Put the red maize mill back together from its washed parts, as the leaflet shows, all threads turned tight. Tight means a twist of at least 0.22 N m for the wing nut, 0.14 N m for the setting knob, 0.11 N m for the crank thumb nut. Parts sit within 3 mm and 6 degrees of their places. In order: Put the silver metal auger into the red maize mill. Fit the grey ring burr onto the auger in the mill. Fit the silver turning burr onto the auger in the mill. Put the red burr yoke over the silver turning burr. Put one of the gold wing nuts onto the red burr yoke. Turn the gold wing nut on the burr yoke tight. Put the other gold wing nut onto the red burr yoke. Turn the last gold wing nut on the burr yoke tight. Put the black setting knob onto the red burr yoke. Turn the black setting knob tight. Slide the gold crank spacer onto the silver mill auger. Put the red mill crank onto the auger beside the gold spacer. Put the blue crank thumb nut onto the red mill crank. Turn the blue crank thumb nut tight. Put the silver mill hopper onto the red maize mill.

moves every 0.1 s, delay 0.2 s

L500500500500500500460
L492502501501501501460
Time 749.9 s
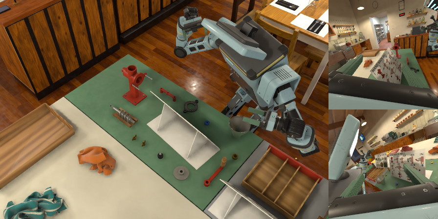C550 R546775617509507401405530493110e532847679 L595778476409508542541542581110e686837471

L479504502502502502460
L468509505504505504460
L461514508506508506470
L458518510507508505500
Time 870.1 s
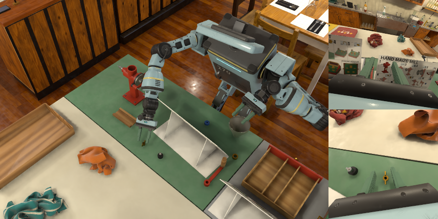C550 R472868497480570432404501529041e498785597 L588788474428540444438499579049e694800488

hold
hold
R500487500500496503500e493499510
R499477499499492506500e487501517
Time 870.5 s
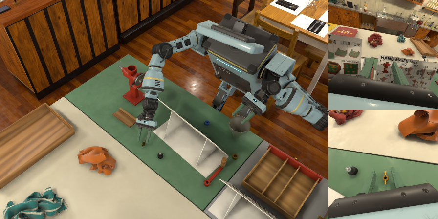C550 R472867497480570432404501528041e499785596 L588788474428540444438499579049e694800487

R498485499498492506500e489505514
R499503501498493505500e492511509
R501515501498497503500e493518506
R503520502497501501500e491526510
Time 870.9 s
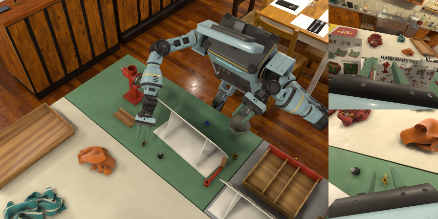C550 R471862497482568429402494519041e494787602 L588788474428540444438499579049e694800487

R504508503497505498500e490522513
R501488503497508496500
R500484502497508496500
R501494501498507496500
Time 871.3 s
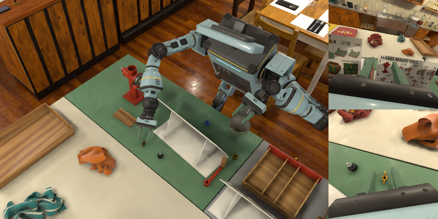C550 R472866498479565427403495523041e490794607 L588788474428540444438499579049e694800487

R500509501
R500519500
R500517500
hold
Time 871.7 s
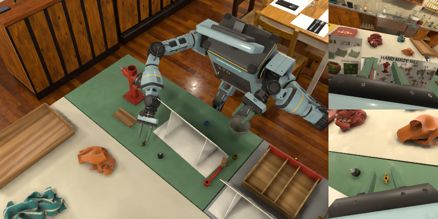C550 R472866498476564427405499531041e490798608 L588788474428540444438499579049e694800487

hold
hold
R497485502
R494469504499499499500e498473506
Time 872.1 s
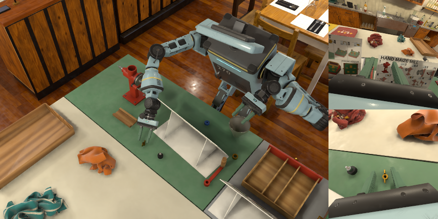C550 R472869498476564427405500530041e490800608 L588788474428540444438499579049e694800487

R488460508499498498500e496470514
R485457512499497497500e493477521
R488451510499497497500e494478521
R494442506499498498500
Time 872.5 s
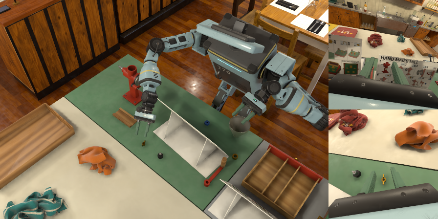C550 R467853501480564426404502528041e488789614 L588788474428540444438499579049e694800488

R500438503
R502439502501501500500
R505448498502502502500
R508458494501503503500
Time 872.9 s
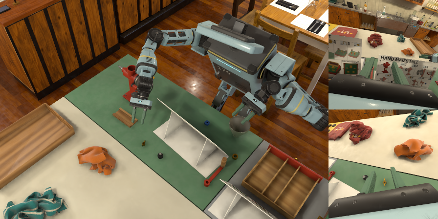C550 R466826503482564425404504527041e487778620 L588788474428540444438499579049e694800487

R513472489501503502500e512478489
R515485487501502502500e512483485
R510494490e507493490
Re502499496
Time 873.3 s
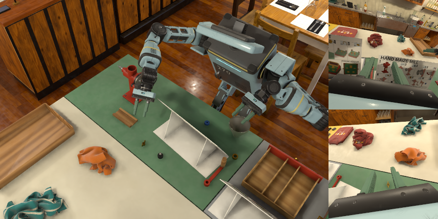C550 R471813499477564427405500530041e492769616 L588788474428540444438499579049e694800488

R500500500
hold
B501500500
B510500500
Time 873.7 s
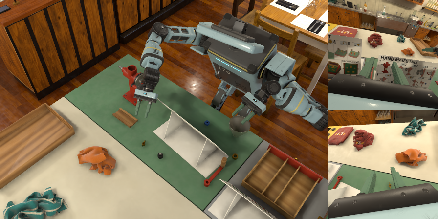C550 R472813498476564427405500530041e493769615 L588788474428540444438499579049e694800488

B524499499
B537498498
B542497498
B536498499
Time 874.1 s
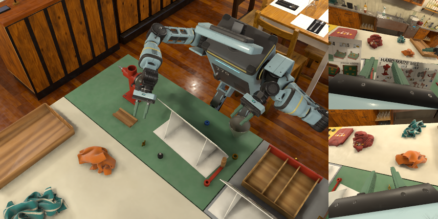C550 R466812493476564427405499531041e486769609 L582787468428540444438499579049e688800481

B521499500
hold
hold
hold
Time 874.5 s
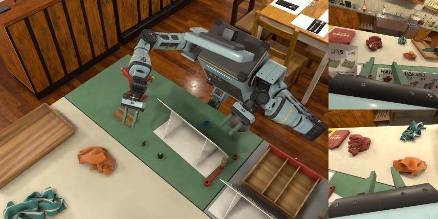C550 R457813484476564427405500531041e479769601 L573788459428541444439499579049e680800473

hold
hold
hold
hold
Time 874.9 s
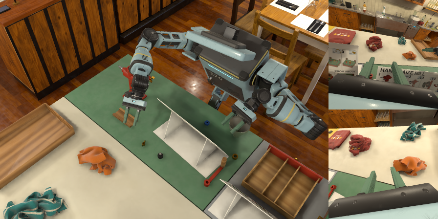C550 R458813485476564427405500531041e479769602 L574788460428540444439499579049e680800474

R504513509499500497500
R508529518499501492500
R507540527499501488500
R506544532499501487500
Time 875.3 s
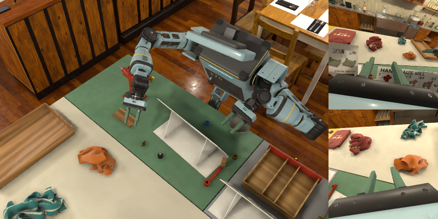C550 R460819489479565427405505531041e477771606 L574788460428540444439499579049e680800474

R500546534500501488500e486520529
R496543532501500491500e489519524
R499537522503499496500e493516514
R506534510504498500500e498509499
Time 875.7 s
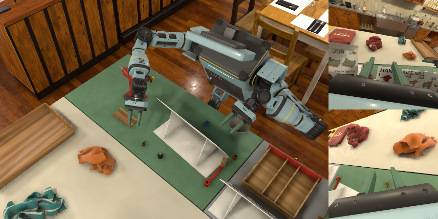C550 R460838503489567427408521533041e471779618 L574788460428540444439499579049e680800474

R517532494505497505500e503504481
R525534483507497510500
R524535480507497512500
R519536484506497512500
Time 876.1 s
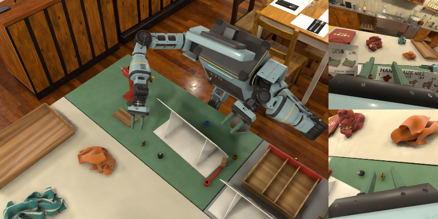C550 R467853502488572432405512530041e472782611 L574788460428540444439500579049e680800473

R510533491504498507500
R503528497e502516489
R500517500e501508495
R500505500
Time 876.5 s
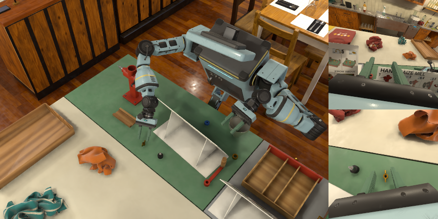C550 R472867498482574436404500528041e474790601 L574788460428540444439499579049e680800473

hold
hold
R500504500500500501500
R500508499
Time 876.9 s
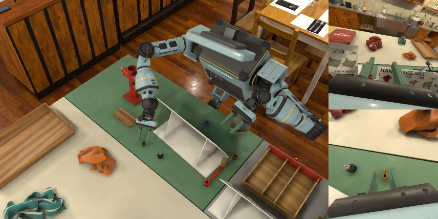C550 R472869498482574436404500528041e474790600 L574788460428540444439499579049e680800473

R501511499
R500511499
R500512500
R500511500
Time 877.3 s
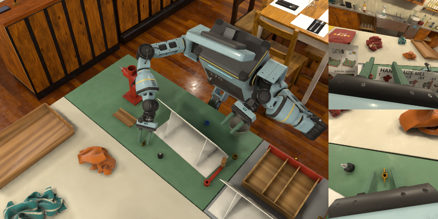C550 R472873498481574436404499528041e474794600 L574788460428540444439499579049e680800473

R500507500
hold
hold
R500501500500500500460
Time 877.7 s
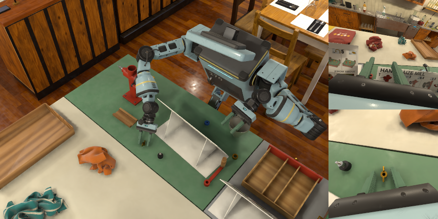C550 R472876498481574436404499528041e474796599 L574788460428540444439499579049e680800473

hold
hold
hold
R499501500500500500500
hold
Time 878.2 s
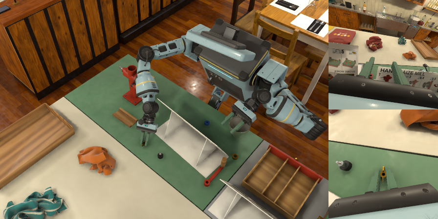C550 R472876498481574436404500528017e474796599 L574788460428540444439499579049e680800473

hold
R499501500
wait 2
R498486500
R495470501499502500500e499478507
R485458503495505499500e497476513
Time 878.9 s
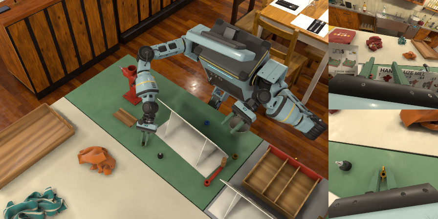C550 R472876498481574436404500528016e474795600 L574788460428540444439499579049e680800473

R473455506492509499500
R465454507491513499500
R463455508490514500500
R470454506490514501500e495491519
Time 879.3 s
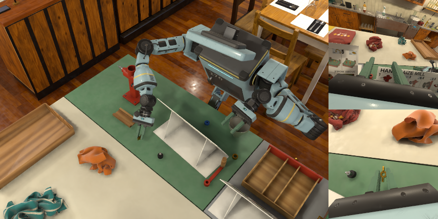C550 R464857500475569432407503537016e471787609 L574788460428540444439499579049e680799474

R480453505492514502500e500485512
R492449503494513504500e502483506
R502447501496512506500e505479500
R513446500499511509500e510471491
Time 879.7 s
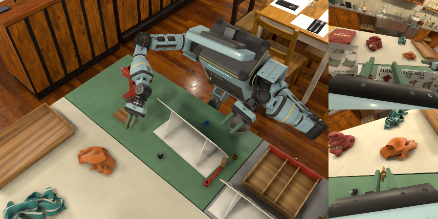C550 R452837502459559431417508556016e471782615 L574788460428540444439499579049e680800473

R522448499504508511500e515466484
R528450497510504514500e520463480
R531452497515501516500e526460477
R533455498520497517500e528462479
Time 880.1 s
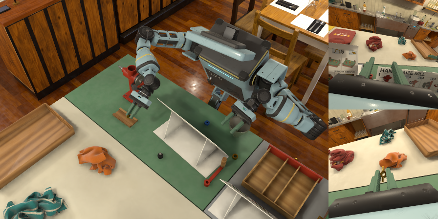C550 R458813502442553438425496566016e477767609 L574788460428540444439499579049e680800474

R533458499523494517500e525473479
R532465500523493516500e520482482
R528475503521493514500e515489486
R521492507518493511500e509494492
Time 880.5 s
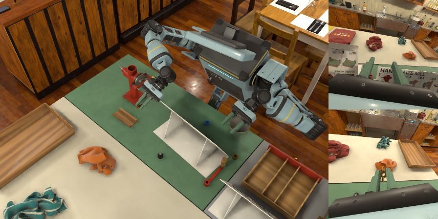C550 R473794501432553450427458554016e488755601 L574788460428540444439499579049e680800474

R514509511516494509500e504498497
R508518514514494508500e496507498
R504522514513495508500e493510499
R501515508508497505500e496506499
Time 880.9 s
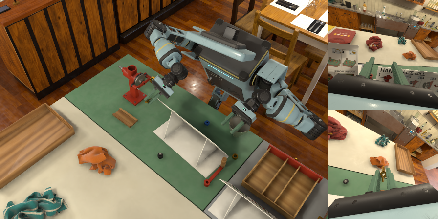C550 R481792505427554457432434532016e489754599 L574788460428540444439499579049e680800474

hold
R500500500
hold
hold
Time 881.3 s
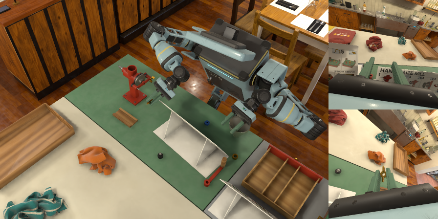C550 R482797508426554460435427523016e488756598 L574788460428540444439499579049e680800474

B498497500
B495491500
B492484500
B489478500
B487473500
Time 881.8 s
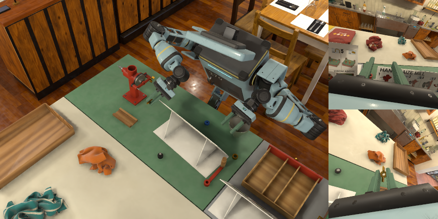C550 R481797510426554460435427523016e487756602 L573788462428540444439499579049e679800477

R500500501 B486470500
B484468500
B483466500
B483466500
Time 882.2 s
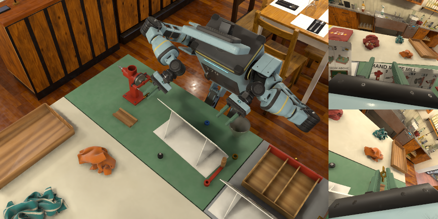C550 R476797523426554460435428523016e481756615 L568788475428540444439499579049e673800491

B484468500
B486471500
B488475500
B490479500
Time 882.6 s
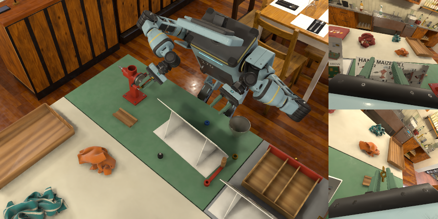C550 R470797539426554459435428523016e475756630 L562787491428540444439500579049e668800506

B492484500
B496491500
hold
hold
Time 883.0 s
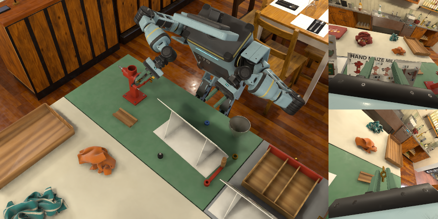C550 R466797548426554459435428523016e472756638 L558787500428540444439500579049e664800513

hold
hold
hold
hold
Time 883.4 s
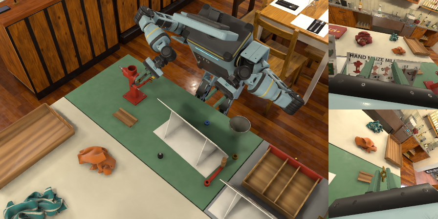C550 R467797547426554460435427523016e472756637 L558788499428540444439499579049e665800513

hold
R513508500503501496500
R527515501507503492500
R534520502510504491500
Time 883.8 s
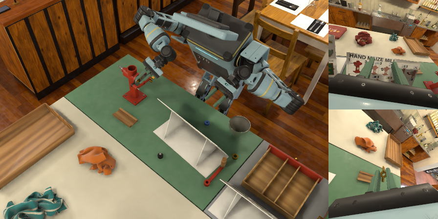C550 R467797547426555460434428523016e473756636 L558788499428540444439499579049e664800513

R536524502512504491500
R530528501513504494500
R521530500513503498500
R510533499512502504500
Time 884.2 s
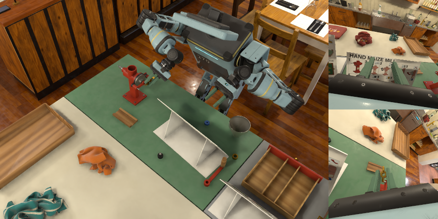C550 R482807548433569474426434516016e479758626 L558788500428540444439499579049e664800513

R501535499512501510500
R494533502511501517500
R490529507511501521500e521511476
R488520514510501523500
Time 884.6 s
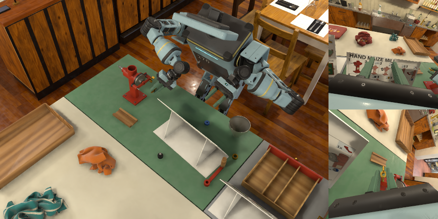C550 R485822548425566489434425504016e486765614 L558788500428540444439500579049e664800513

R487511521508501525500
R486504527508501527500e523496487
R484500529508501526500e523494489
R483497525506501518500
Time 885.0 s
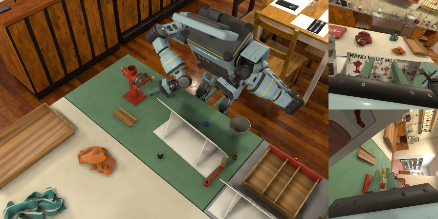C550 R480830555406535497465407493016e495766607 L558788500428540444439499579049e664800513

R483499519503501509500
R489499511
hold
R500500500
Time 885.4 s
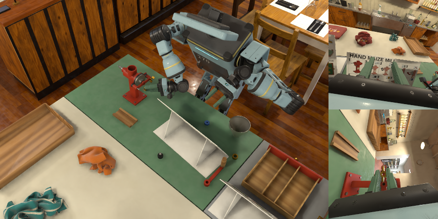C550 R473829565401513500488402486016e496765607 L558788500428540444439499579049e664800513

hold
hold
hold
R494502494500500501500
